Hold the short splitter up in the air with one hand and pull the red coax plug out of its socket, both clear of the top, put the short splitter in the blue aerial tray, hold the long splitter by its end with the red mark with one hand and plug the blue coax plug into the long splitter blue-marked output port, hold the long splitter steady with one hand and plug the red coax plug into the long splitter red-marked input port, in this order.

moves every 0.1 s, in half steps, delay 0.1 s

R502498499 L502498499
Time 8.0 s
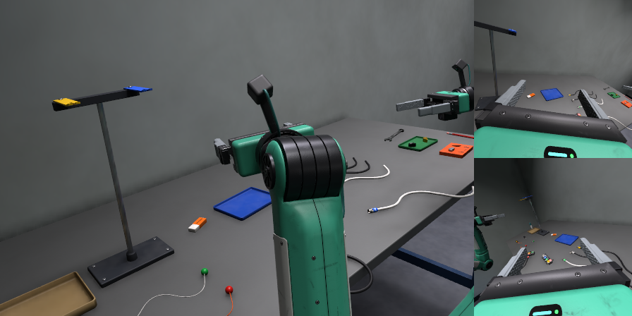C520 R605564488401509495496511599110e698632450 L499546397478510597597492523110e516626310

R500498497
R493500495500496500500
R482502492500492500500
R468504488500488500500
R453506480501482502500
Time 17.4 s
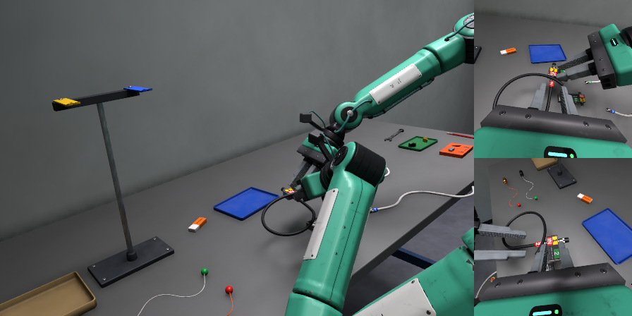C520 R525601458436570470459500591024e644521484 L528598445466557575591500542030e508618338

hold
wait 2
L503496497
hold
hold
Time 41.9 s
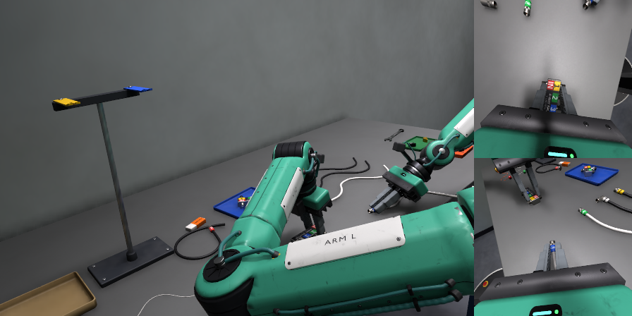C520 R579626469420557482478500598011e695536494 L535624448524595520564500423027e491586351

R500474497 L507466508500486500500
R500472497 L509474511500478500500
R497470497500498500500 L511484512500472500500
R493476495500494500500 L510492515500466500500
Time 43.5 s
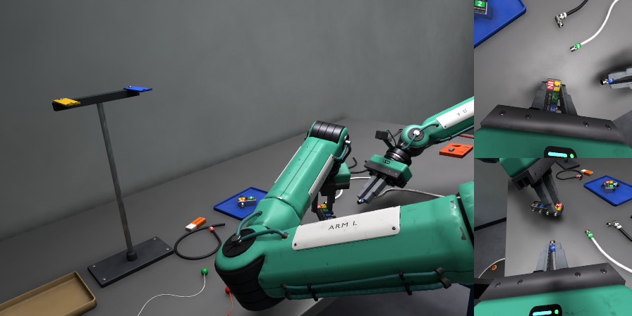C520 R571618469427557461453500588011e698554494 L542617461499595531600500505027e497587366

R487498498500486500500 L511498512500464500500
R489504496500488500500 L508496512500464500500
R490510498500492500500 L508498512500464500500
R492518497500494500500 L511500512500464500500
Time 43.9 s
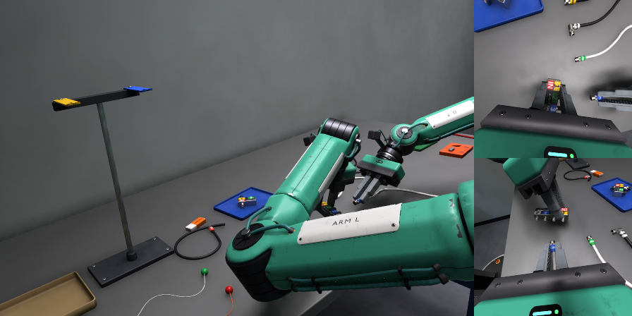C520 R568618469432557454444500583011e695558495 L544617464490595530595500532027e501589372

R492520497 L511504512500466500500
R492520497 L511512512500474500500
R493518495 L509522511500482500500
R492510494 L509528508501490502500
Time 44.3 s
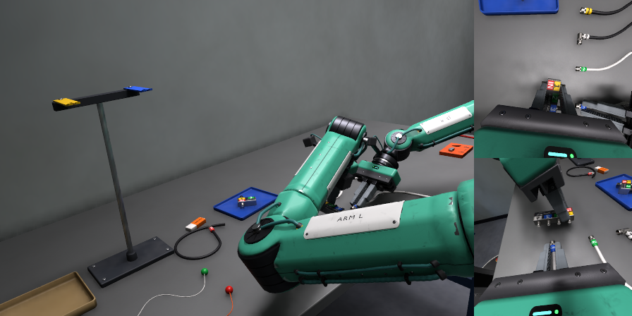C520 R566623469433557452442500581011e691562495 L546619467483595526583500555027e507591378

R491504492 L508528506
R492502491502500499500 L505520503500500500500
R492500491 L500510500
R493498492
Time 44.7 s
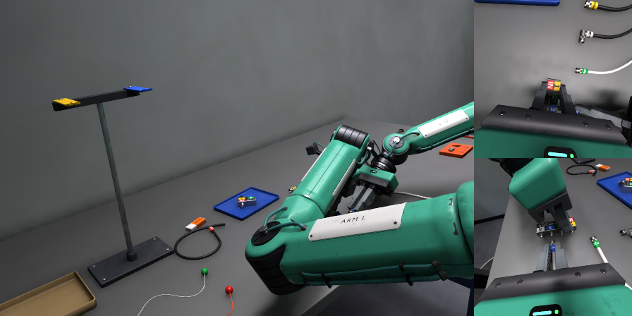C520 R565625468433557452442500582011e690562495 L548624469482595525582500558027e508593379

hold
hold
R499498498 L500504497
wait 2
R499498498
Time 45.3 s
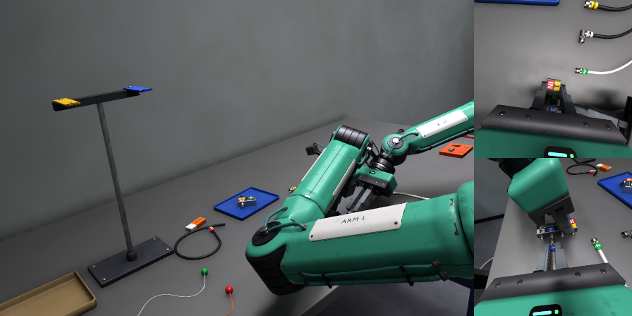C520 R564625467433557452442500582011e688562495 L548624469482595526582500558027e508593379

hold
R497500497
R496500495
R495498494
R495498494
hold
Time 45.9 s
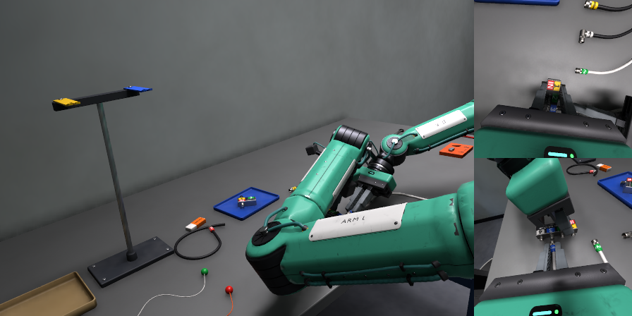C520 R563625467433557452442500582011e687562495 L548624469482595526582500558027e508593379

R499498498
hold
hold
hold
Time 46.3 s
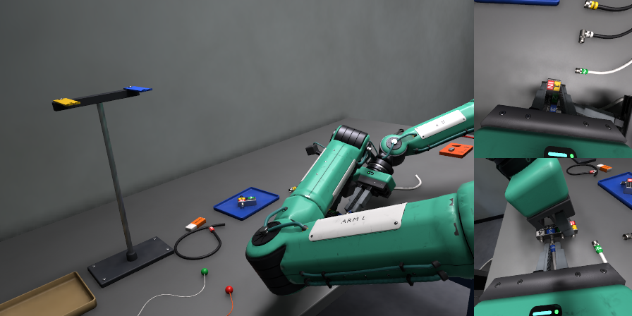C520 R563625467433557452442500581011e687562495 L548624469482595526582500558027e508593379

R500498497
R499498496498500501500
R496498495
R496498495
R496498495
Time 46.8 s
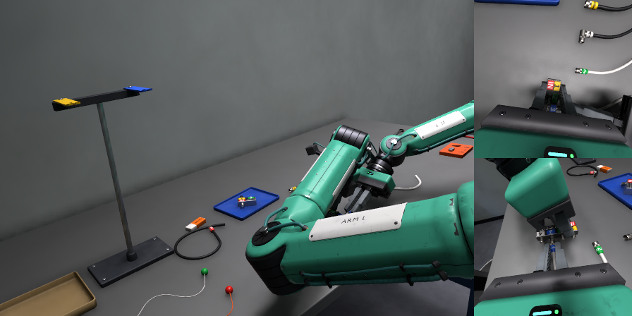C520 R562625466433556452442500581011e687563495 L548624469482595526582500558027e508593379

R496498495 L502504499
R495498494 L504504499502498499500
R493498492 L506504500
R492498491500500503500 L507504502502496496500
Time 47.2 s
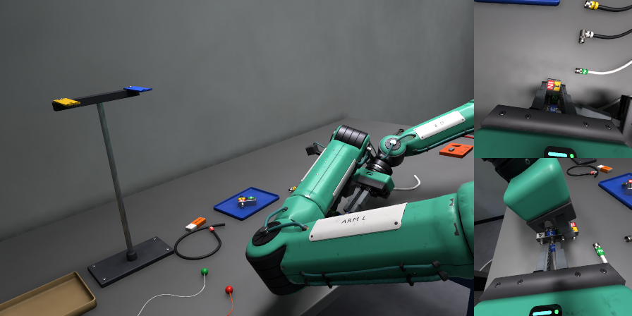C520 R561625466433557452442501582011e686563495 L548624469482595526581500558027e508593379

R491498489 L510504502
R489500488 L511504504502496496500
R488500486 L514504504
R488500486
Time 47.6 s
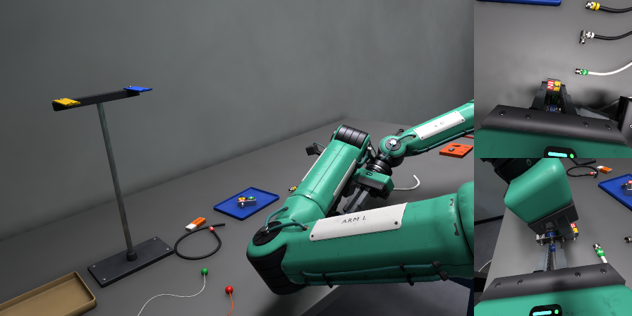C520 R561625465433556452442500582011e686563495 L548624469481595525580500560027e509593379

R488500486 L514504504503498495500
R488500486
R487500485
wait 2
R494498490 L508504501502500496500
R499498496 L504504499500502497500
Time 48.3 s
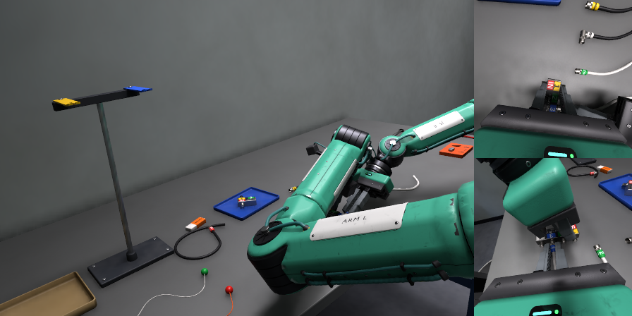C520 R561625465433557453442500582011e685563495 L548624469481595525580500559027e509593379

R502498499500500500500 L499504496500504500500
R504498502 L495504494
hold
L495504494498502501500
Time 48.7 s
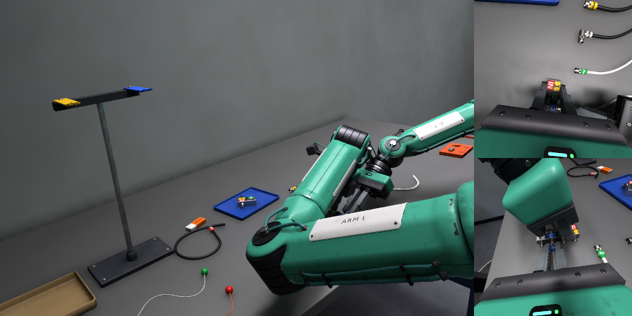C520 R561625465432556452442500582011e686563495 L548624469482595526581499558027e509593379

R505500503
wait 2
R503500500 L498502494
R502500499502500499510 L500498497499500498510
R502500499500500500509
L500498497500500500500
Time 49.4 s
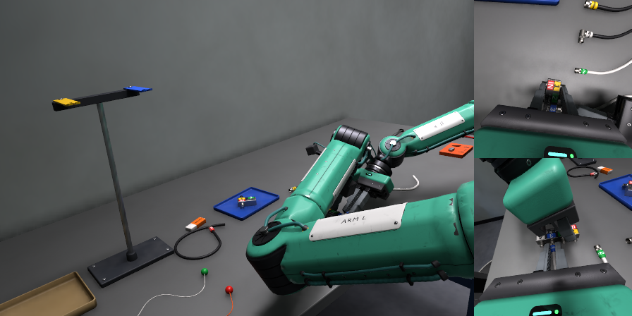C520 R561625465432556452442500582020e686563495 L548624469482595525581499559037e509593379

hold
R502496499
R510496505 L500492497
R516494510 L500488497
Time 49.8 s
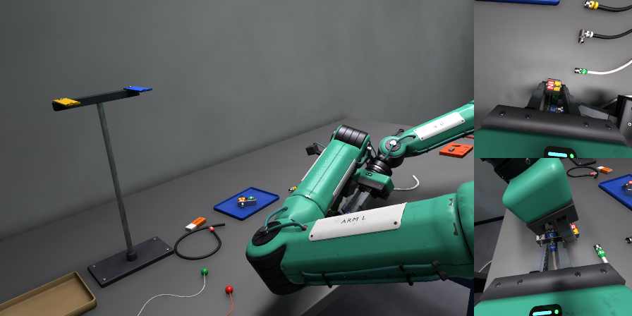C520 R561625466432556452442500582020e687563495 L548624469482595525581500559037e509593379

R512496505
R504498499
hold
hold
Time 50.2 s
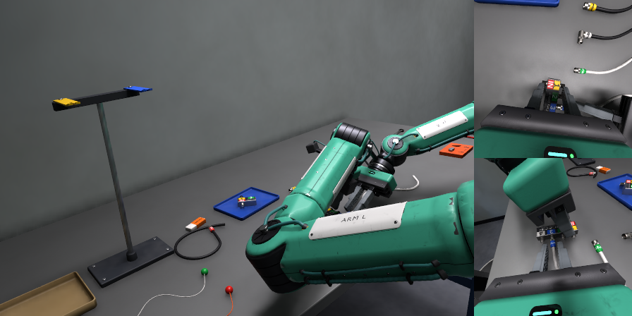C520 R563625467432556452442500582020e689563495 L548623469482595525581500559037e508592379

R502490499 L502494499
R502480499 L500486497
R502472499502504499500e503474503 L499476496
R500470497502512499521e503468503 L495472494503500500491
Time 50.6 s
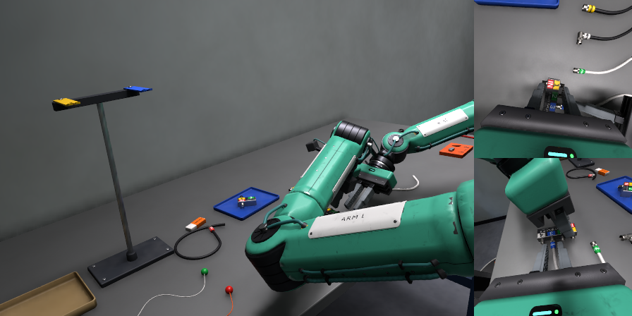C520 R563622467432556452443500582020e689562495 L548621469482595525581500559037e508592380

R495472497500520500500e503460503 L483470493504502502500
R492478494498528501500e493446504 L471470491507502505500
R489484494501532502500 L455472491509504508500
R486490491500534500500 L441476490512504508500
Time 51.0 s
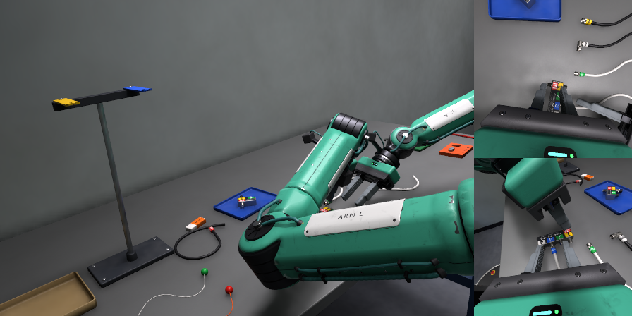C520 R562617467425556464457500590041e689552496 L543615468480594529582499558028e506589378

R487488488498536501500 L435476490512504508500
R488492489498536501500 L433482487512506508500
R490492495501536502500 L434486489514506509500
R490496498501538502500e408420461 L434492489514506509500
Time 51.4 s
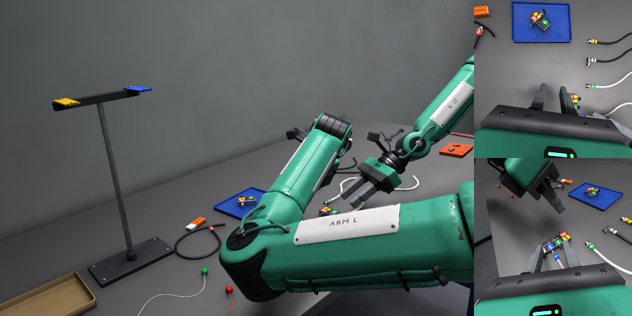C520 R559615465418555485482501598041e673524492 L529611466476589539584500554028e498587369

R490498498500538500500e436464476 L435496490515506508500
R492500497500538500500e442482479 L435498493515504508500
R493500495502538499500e439486476 L434500491514504509500
R492498494500538500500e441496478 L433500490514506509500
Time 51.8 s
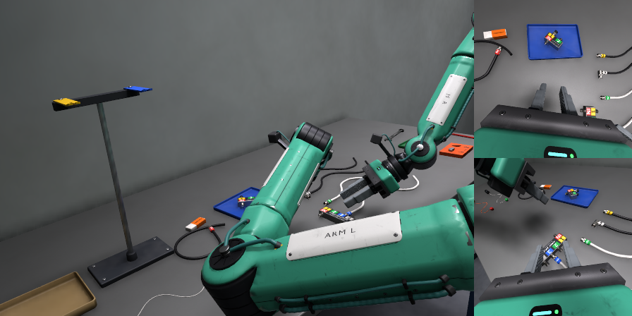C520 R557615465417554509511501599041e657512485 L515611464472583549586500551028e493586357

R491496492501536502500e450506485 L434498489515506508500
R490498495501536502500e458516492 L435498490515504508500
R492498497500538500500e461526495 L437500492515504508500
R492500494500538500500e465532499 L437502492515506508500
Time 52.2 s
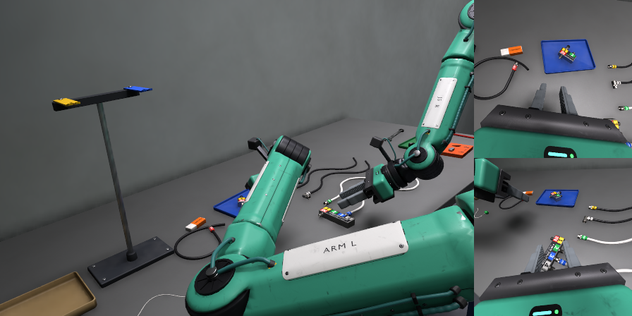C520 R555615464422554532538500593041e647512481 L500611462469575558588500547028e489586345

R492500494501536502500e462540499 L435504490515506508500
R492502494500536503500e463550500 L435510490514506507500
R493502495500538503500e467550502 L438514490514504507500
R495504497501538502500e461544495 L440516492514504507500
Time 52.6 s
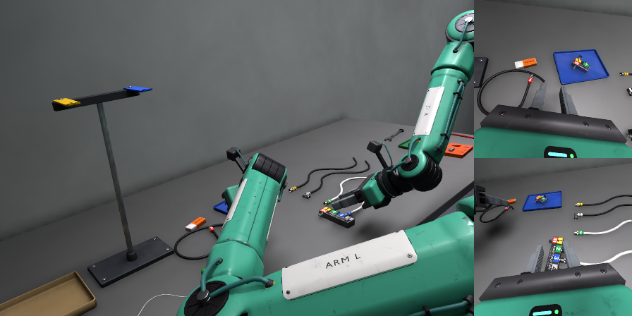C520 R553616463435554554564500577041e637522481 L484613460467566568590500543028e487586331

R495502497501534502500 L445516492514504507500
R495502494501530502500 L451514492514504507500
R499502496500522500500 L465512493510504505500
R499500498500514500500 L478506496505502503500
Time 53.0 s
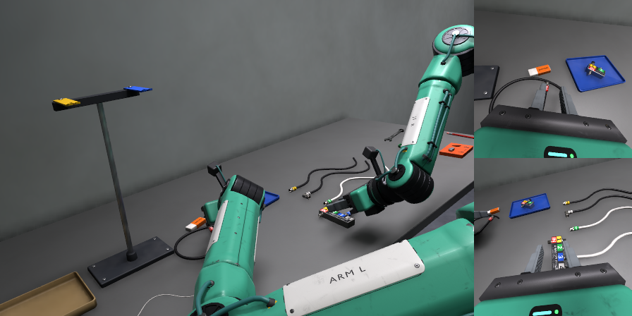C520 R551616462448553567579500562041e630527478 L473617458467559574591500541028e487587326

L492500499
L499498498
hold
hold
hold
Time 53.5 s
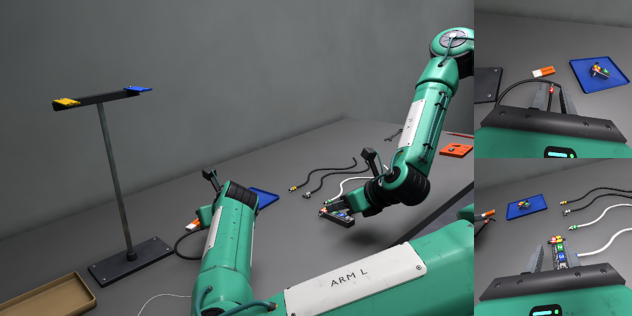C520 R551617462451553569581500558041e628528477 L471618458467558575592500540028e487587324

hold
R503498500 L504498502
R504498502 L505496503
hold
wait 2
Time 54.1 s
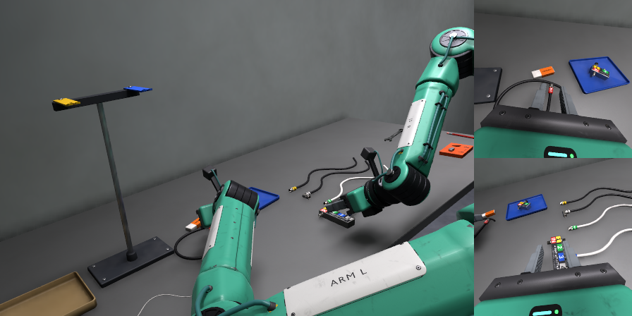C520 R551617462451553569581500558041e628528477 L472618459467558575592500540028e487587324

R503504503 L500504503
R502510509 L498510507
R503518513 L496518511
R503522513 L495524512
R502522509 L497524508
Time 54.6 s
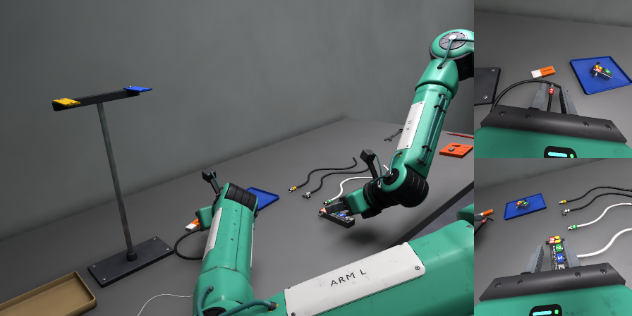C520 R551619464451553569581500558041e628530478 L471620460467558575592500540028e487588326

R503520503 L500522503e502504506
R503514500 L503516500502502499500
R503508500 L503508500
R503504500 L503502500
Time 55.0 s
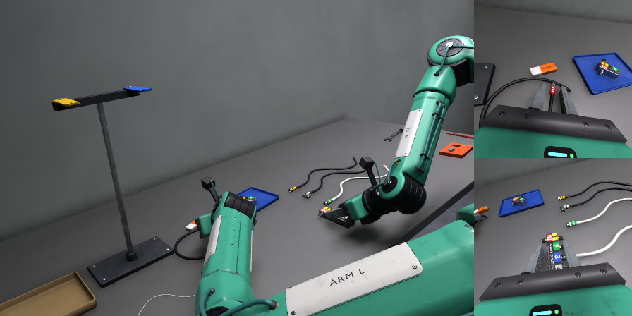C520 R551623465451553569581500558041e628533478 L470625461468558575592500540028e488589327

hold
hold
R502500499500500500460 L503500500500500500472
hold
